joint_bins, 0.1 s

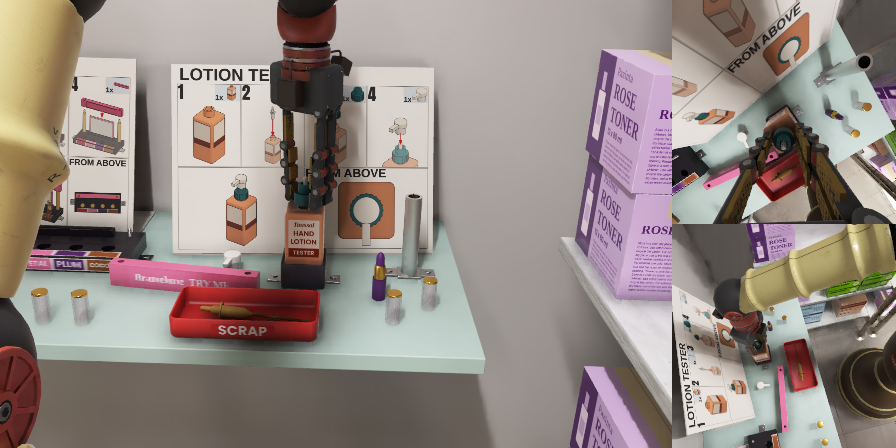R joints 6 34 20 64 0 62 -160, 750 -73 144, 1 0 -100, -44 -90 0, 38. Torso joints 267. Camera -195 -224 487, 92 10 -38, 12 -99 2

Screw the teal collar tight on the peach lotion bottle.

128 128 128 128 128 128 128 73 128
